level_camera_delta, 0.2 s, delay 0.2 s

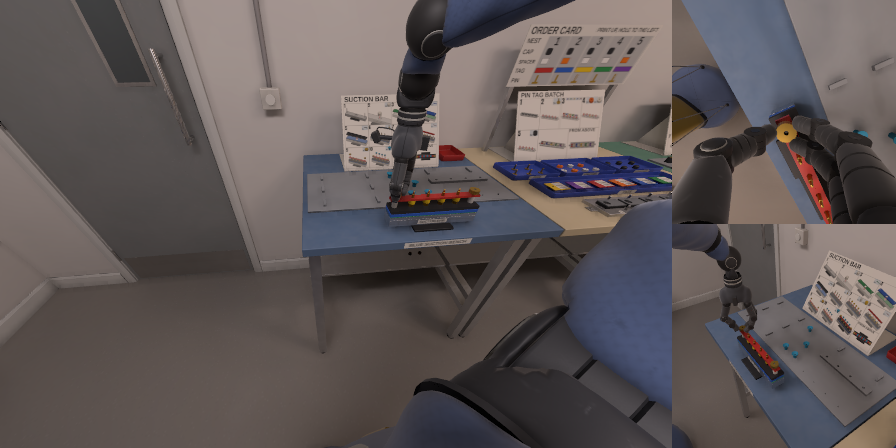R 168 321 542, 1 100 0, 37 0 93, 17, tips 0 -21 176, 15 20 178, -15 18 178. Base. Camera 429, 0 63 78, 100 0 0

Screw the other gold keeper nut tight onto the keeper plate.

R498500502500564500483t500509497i500494498m500495498
